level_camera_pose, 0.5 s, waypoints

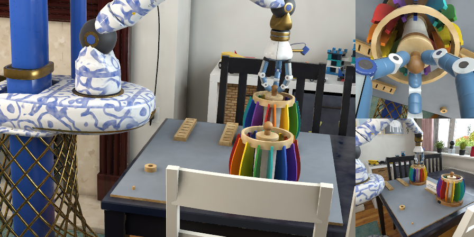R 325 431 1781, 0 100 1, -28 1 -96, 20, tips 0 -16 146, 15 9 146, -17 10 147. Base. Camera 640, 1 29 96, 100 -4 0
R581608695500600501472501404020t500500500i500500500m500500500 B500500500

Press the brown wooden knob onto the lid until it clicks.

R581609695500600501472501404004t500506497i493496496m509495496
